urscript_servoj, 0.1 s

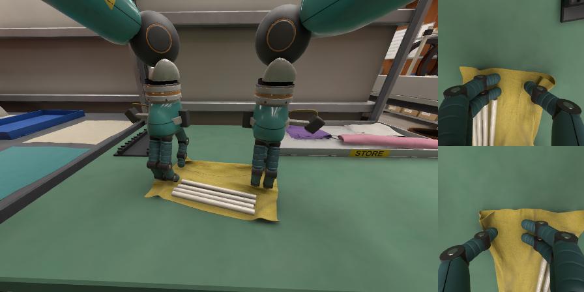R joints 102 42 -103 94 97 -62 -97, 470 -89 17, 4 -1 -100, -97 24 -4, 35, tips 0 -29 146, 12 23 146, -12 23 146. L joints 106 40 -111 88 -74 57 48, 490 96 17, 3 0 -100, 97 -24 3, 34, tips 0 29 146, 12 -24 146, -12 -22 146. Torso joints 484. Base. Head 0 26. Camera 200 0 212, 90 0 -44, 0 -100 0
servoj([1.7743, 0.7342, -1.8017, 1.6356, 1.6988, -1.0823, -1.6911]) # right
rq_move(184) # right
set_thumb([0.000, -0.029, 0.146]) # right
set_index([0.012, 0.023, 0.146]) # right
set_middle([-0.012, 0.023, 0.146]) # right
servoj([1.8541, 0.6951, -1.9384, 1.5398, -1.2897, 0.9933, 0.8457]) # left
rq_move(186) # left
set_thumb([0.000, 0.029, 0.146]) # left
set_index([0.012, -0.024, 0.146]) # left
set_middle([-0.012, -0.022, 0.146]) # left
set_torso([0.484])
set_base([0.000, 0.000, 0.0000])
set_head([-0.0023, 0.4508])

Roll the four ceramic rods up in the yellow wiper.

servoj([1.7710, 0.7315, -1.8020, 1.6260, 1.6995, -1.0833, -1.6992]) # right
rq_move(120) # right
set_thumb([0.000, -0.038, 0.145]) # right
set_index([0.012, 0.045, 0.145]) # right
set_middle([-0.012, 0.045, 0.145]) # right
servoj([1.8444, 0.6883, -1.9334, 1.5197, -1.2824, 0.9958, 0.8304]) # left
rq_move(114) # left
set_thumb([0.000, 0.045, 0.144]) # left
set_index([0.012, -0.045, 0.145]) # left
set_middle([-0.012, -0.039, 0.146]) # left
